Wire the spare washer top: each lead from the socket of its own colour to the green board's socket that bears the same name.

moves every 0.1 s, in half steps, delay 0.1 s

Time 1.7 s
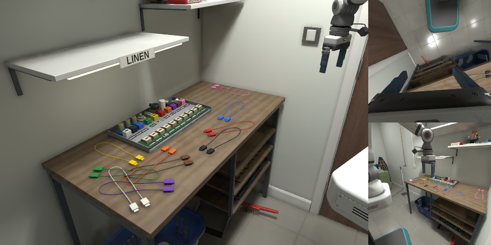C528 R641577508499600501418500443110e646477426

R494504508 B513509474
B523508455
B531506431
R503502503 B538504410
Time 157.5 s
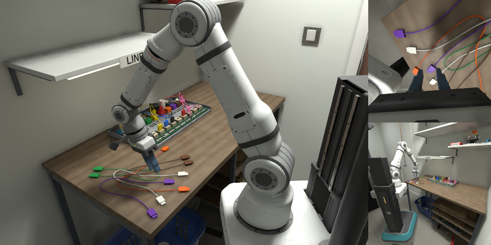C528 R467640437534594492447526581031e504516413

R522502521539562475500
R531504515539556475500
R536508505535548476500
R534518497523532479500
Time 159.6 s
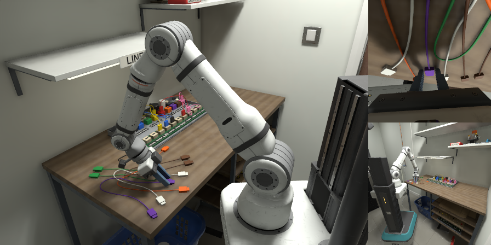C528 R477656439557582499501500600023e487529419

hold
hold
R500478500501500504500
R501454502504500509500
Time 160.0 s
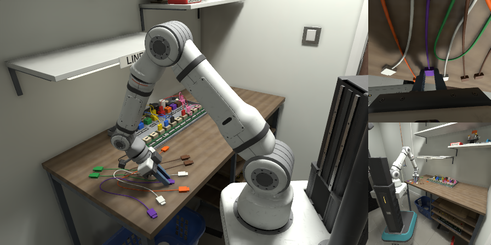C528 R476655439556583499501500600021e489528418

R501430504507502517500
R500412506506504523500
R500394506506504530500
R498384509505506534500
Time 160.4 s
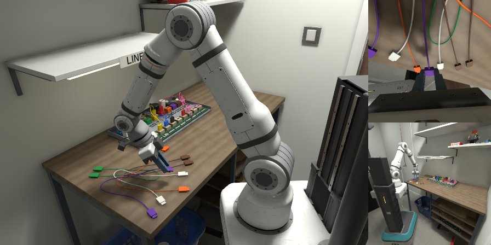C528 R476636441542591503504495600021e507514411

R498380509504506538500
R499380513504504540500
R500378515506502540500
R501378518507502542500
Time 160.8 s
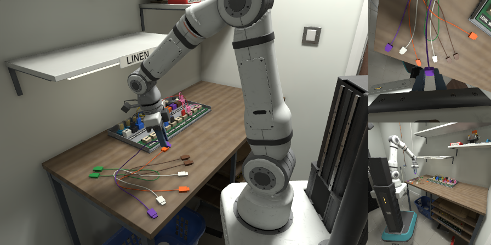C528 R476613443517598505508494599021e529505401

R504380524509502541500
R508380529511502541500
R511380534513502540500
R518384543514502538500
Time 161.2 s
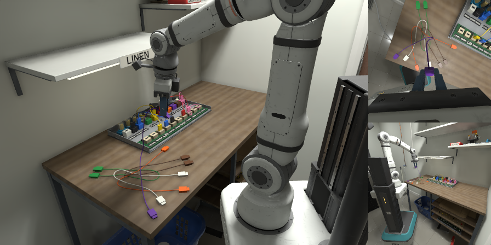C528 R478583449482598513513489599021e556503383

R525390555515502533500
R532400566516506529500
R542416580515510525500
R551430590514512523500
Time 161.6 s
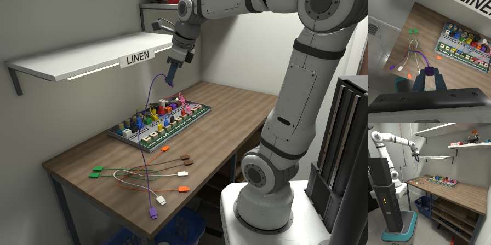C528 R484563460463590523519483597021e561505374

R556452601511514520500
R561474606508516516500
R564492609506518513500
R564504609504518514500
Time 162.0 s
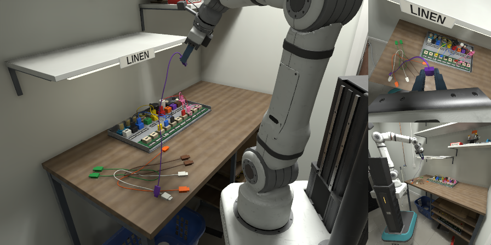C528 R498554485453581535533479592021e553504376

R564516609502518514500
R562524610502518516500
R562530608502518516500
R559536606500516516500
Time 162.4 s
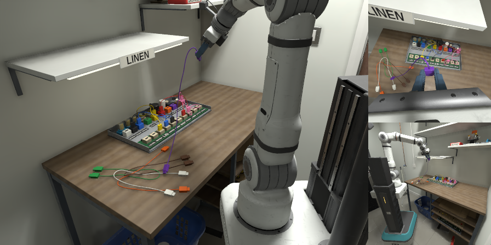C528 R512558508449575542547483587021e548503392

R557542607500516516500
R553546606502518516500
R550548605502518516500
R548552603504516515500
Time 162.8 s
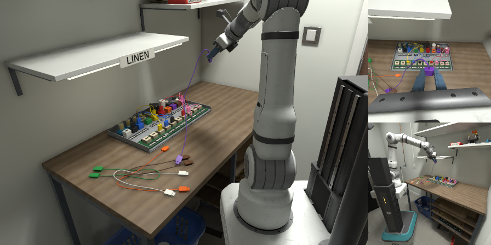C528 R524567531446568549559489580021e550505412

R544558604504514514500
R540560603504512514500
R531564601505510511500
R523570602504508509500
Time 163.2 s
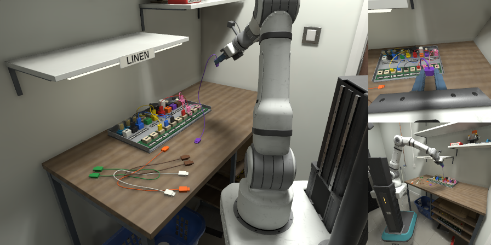C528 R534579554444561556566493574021e555513434

R508576599506504507500
R492582595506502507500
R471586586506498507500
R453590574503494505500
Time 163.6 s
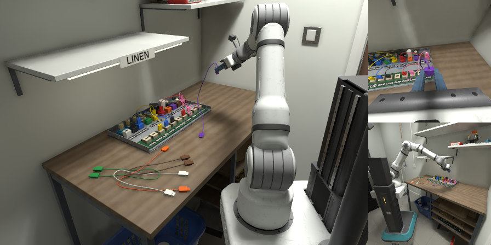C528 R533596574442556559568493573021e557527455

R437592560501492504500
R425594547501492502500
R422596535498490501500
R428600525496490501500
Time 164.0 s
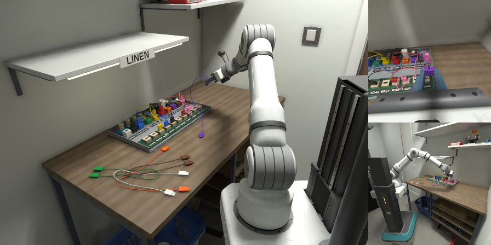C528 R520616585437555555563494578021e553543470

R448596516494492502500
R467586509492496502500
R482566503494498500500
R494548500496500499500
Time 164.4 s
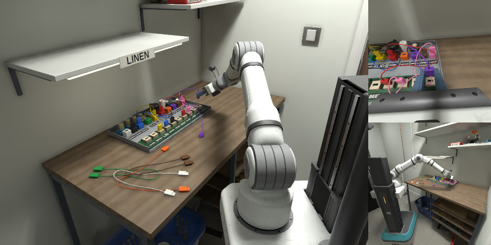C528 R511635588435557550560499580021e549556478

R500524500
R500508500498500501500
hold
hold
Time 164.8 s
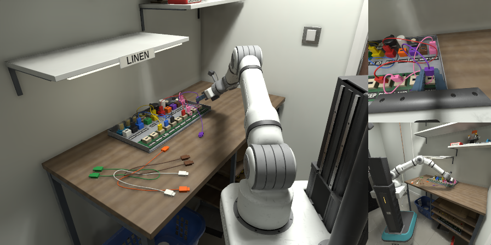C528 R511638588435558549560500580021e549558479

hold
hold
hold
hold
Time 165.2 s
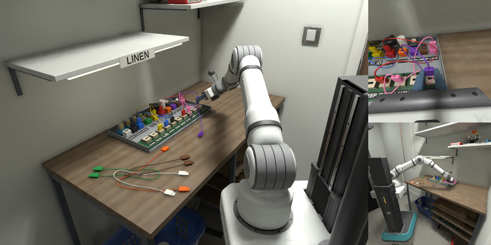C528 R511638588435558549560500580021e549558479

hold
hold
hold
R496504501
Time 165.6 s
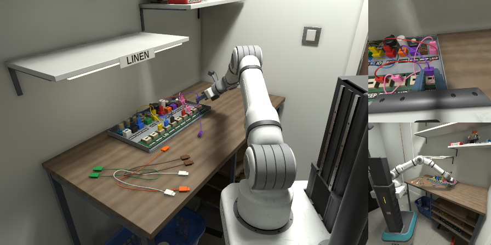C528 R511638588435558549560500580021e549558479

R494510500
R494516500
R498518501
R502514499
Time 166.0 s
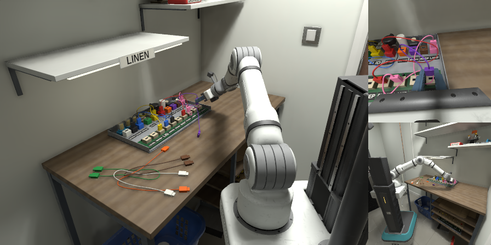C528 R510641588435558549560500580021e549559479

R506508498
R512504499
R516502500500500500500
hold
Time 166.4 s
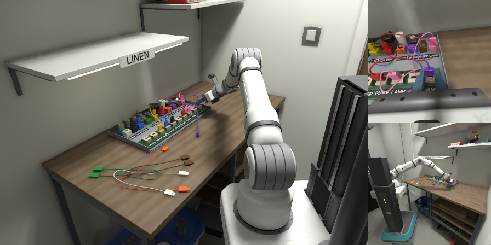C528 R512642588435558549560500580021e550560480

R502500499
R500500500
R498500499
R498506499
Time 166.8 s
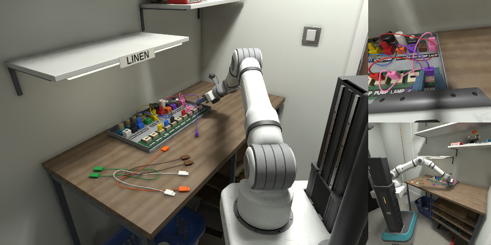C528 R512642588435558549560500580021e550560480

R498512501
R500520500
R500526500
R500532500
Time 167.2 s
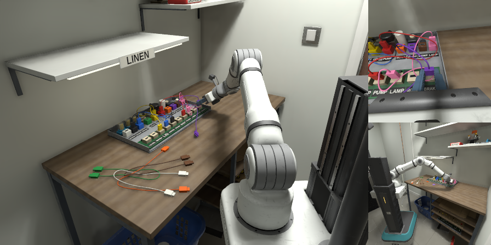C528 R512644588434557549560500580021e550561481

R498534501
R498534501
R498530501
R499518502
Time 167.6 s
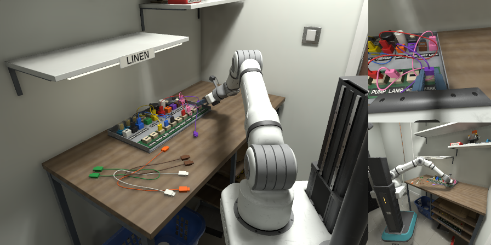C528 R512644588434555550560499580021e550562481

R499506502
R498502501
hold
hold
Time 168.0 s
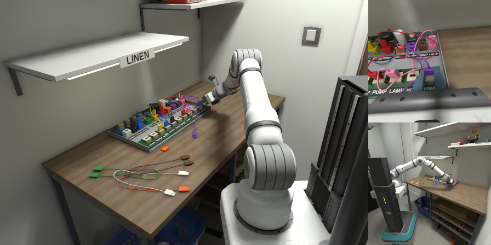C528 R512644588435558549560499580021e550561480

hold
hold
hold
R500498500
R500492500
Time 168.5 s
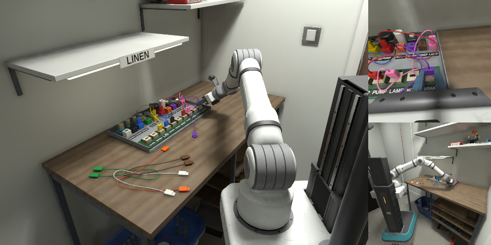C528 R512644588435558549560500580021e550561480

R500486500
R501484502
R503486503
R508486506
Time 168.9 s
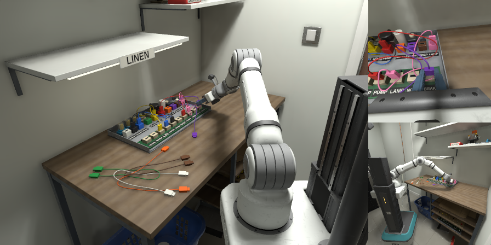C528 R512643588435559548560500580021e550561480

R511492510
R509502510
R501504504
R497500497
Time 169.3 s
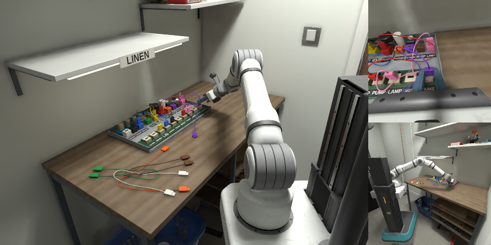C528 R513642590435558549560500580021e551562481

R494500491
R491500490
hold
R497500497
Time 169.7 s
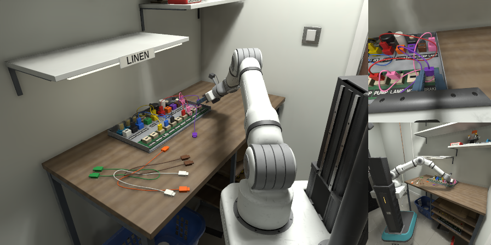C528 R512642588435558549560500580021e550560480

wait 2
R500498500
hold
R500500500
R500502500
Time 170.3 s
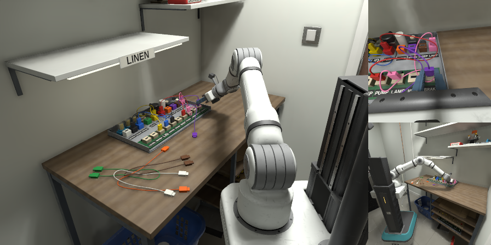C528 R512642588435558549560500580021e550560480

R500506500
R500508500
R500512500
R500518500
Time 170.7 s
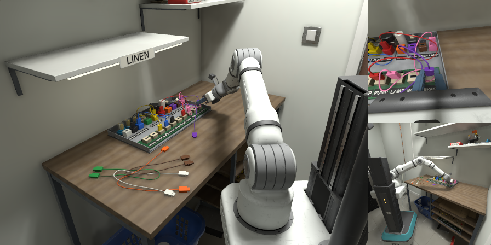C528 R512643588434557549560500580021e550561480

R500526500
R498532501
R498534501
R498530501
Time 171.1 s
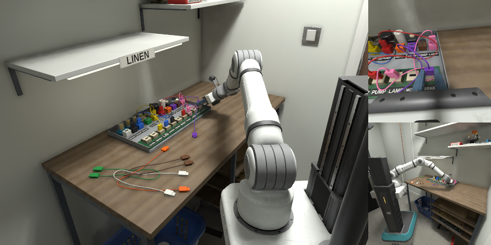C528 R512645588434556550560500580021e550562481

R498528501
R498516501
R498502501
R498500501
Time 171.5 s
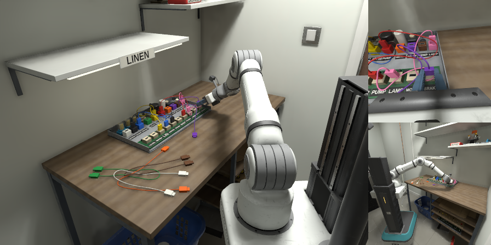C528 R512645588434557549560500580021e550562481

hold
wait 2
R500500500500500500510
hold
hold
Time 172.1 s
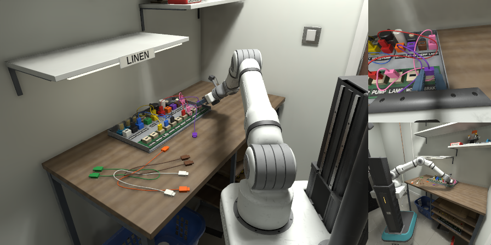C528 R512645588435558549560500580021e550561481

hold
R501498498
R512484491
R526466481498504501500
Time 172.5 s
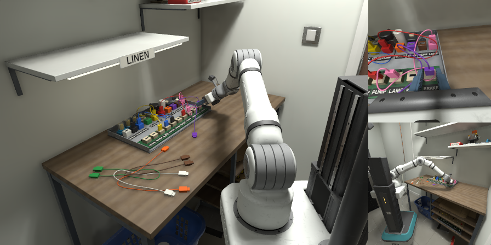C528 R512644588435558549560500580031e550560480

R538440473500506500500
R540424465
R522416451510488491500
R502420437520472482500
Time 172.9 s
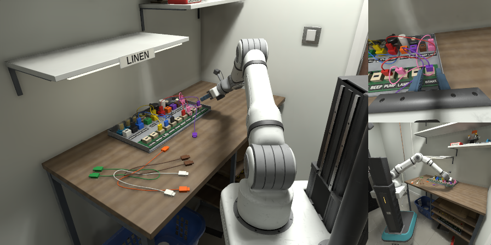C528 R519633582436558551562500578031e553550474

R490446430529454476500
R490474430534442472500
R494494438537436474500
R497500443537434476500
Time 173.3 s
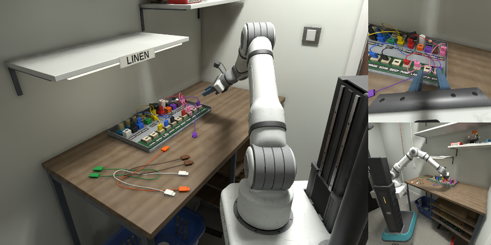C528 R519621566431560541528470591031e554536464

R502506446538434480500
R505508449537434484500
R506510453538434488500
R507512457539434492500
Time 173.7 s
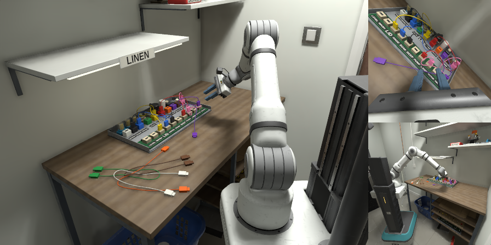C528 R519622555424561522479444580031e556537464

R510514458540434496500
R514514457541434498500
R514514459539434500500
R513514462540434502500
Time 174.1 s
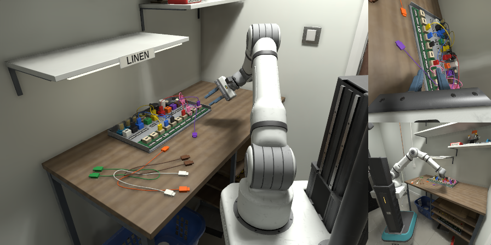C528 R522625546420561503445427540031e559540467

R513518462540434504500
R515516463543434505500
R515516463541434508500
R515516463542434510500
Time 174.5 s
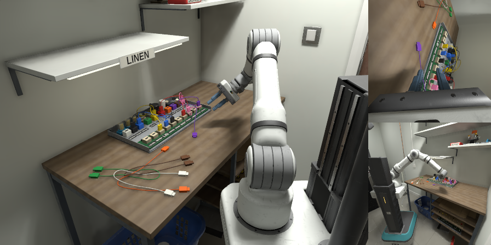C528 R525629537423561482440421487031e560544470

R515518463540436510500
R515518463540436512500
R515520463538434513500
R515520461537432515500
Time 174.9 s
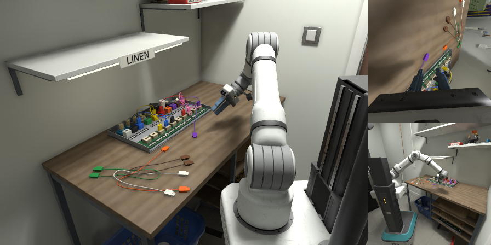C528 R528632530429563467461427444031e559546471

R514518459535432516500
R514520459534432518500
R510520458530432521500
R504518460526430522500
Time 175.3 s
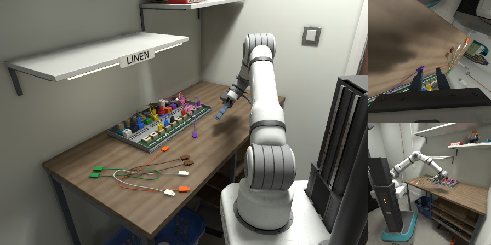C528 R531637520445567450511446416031e556547473

R491510465524430521500
R476504473523430523500
R463496487523430523500
R459490501523430523500
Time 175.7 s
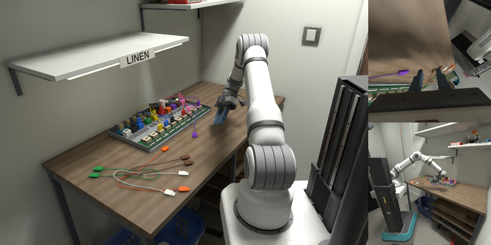C528 R529639514461569439555465424031e551547473

R455484510521430523500
R452484515519430526500
R442484522517430526500
R432490526516432523500
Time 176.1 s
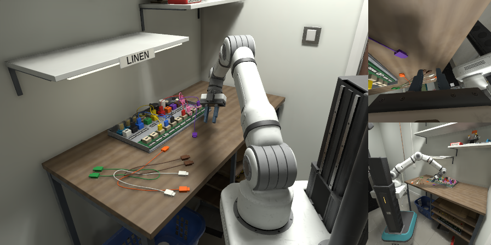C528 R519636516482574435591488460031e539548473

R433516528510452514500
R445542525503476505500
R469552516499492502500
R489544505498498501500
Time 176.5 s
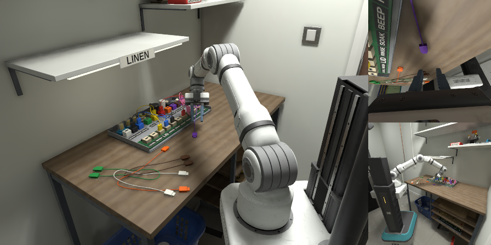C528 R505641522497577437600500496031e527559477

R499524498
R500508500
hold
hold
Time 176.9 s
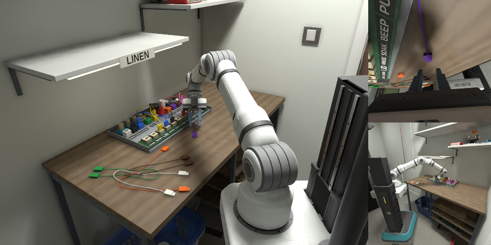C528 R504645522498577436600500496031e526561478

R499520502498500501500
R499542502
R499550502
R498542501
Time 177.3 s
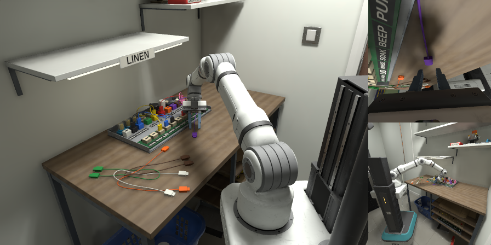C528 R504651522497576435600500496031e526566480

R500524500
R500510500
hold
R500500500500498500469
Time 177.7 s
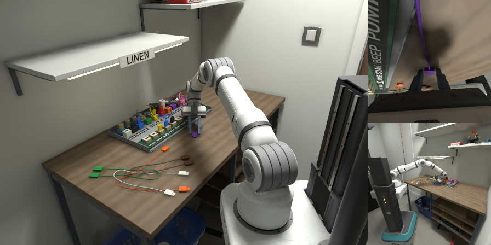C528 R504656523497576436600500496031e526568481

hold
hold
R500498500
hold
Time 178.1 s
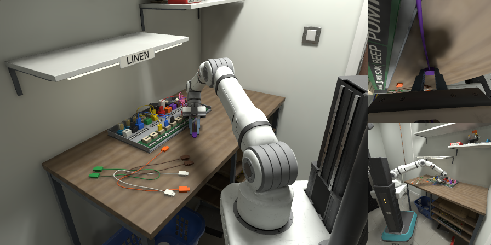C528 R504656523498576435600500497021e526568481

hold
hold
hold
R500478500502500499500
R500454500506500500500
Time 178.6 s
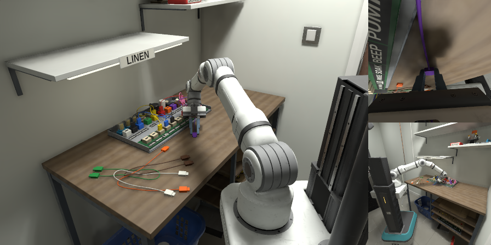C528 R504655523498576435600500497021e526568481

R502426499509502502500
R509410496509502504500
R540410485504506501500
R572422475501512498500
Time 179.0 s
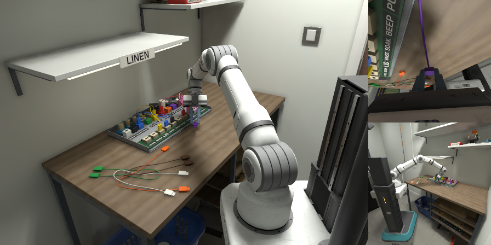C528 R507637521496580441600502495021e529552473

R601448469505518488500
R615470474513518478500
R607480507531510467500
R588480543549502458500
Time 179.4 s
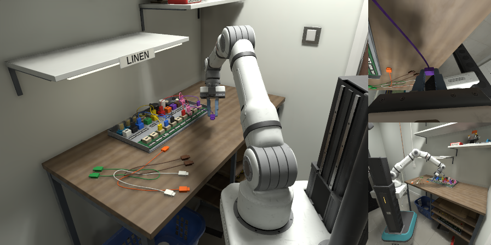C528 R530629518501587451598489482021e540537464

R549480570561492457500
R514478585566482462500
R490478594568474468500
R479476592568468474500
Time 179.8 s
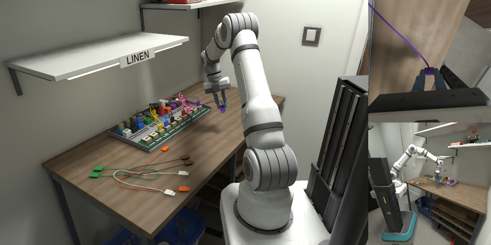C528 R536624534529595496594470482021e536528455

R473476592568464482500
R467476596566458491500
R460476599565454502500
R451476598558452509500
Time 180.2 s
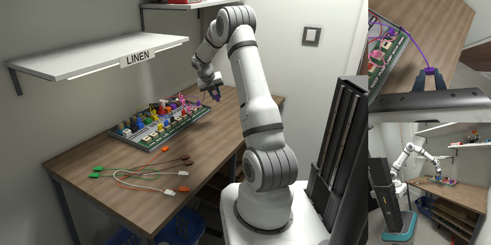C528 R530619554530582549595469494021e533523448

R454478583543458514500
R462482566529466515500
R466484561524470514500
R468482558524472514500
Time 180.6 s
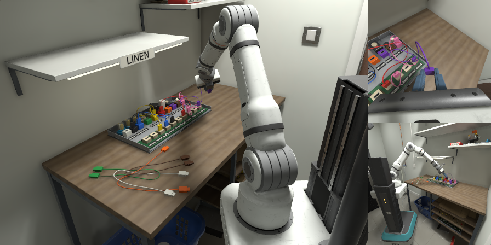C528 R522614569507568573597477512021e535524450

R457484565521468517500
R448486576513462519500
R441484582514458521500
R435484581511458518500
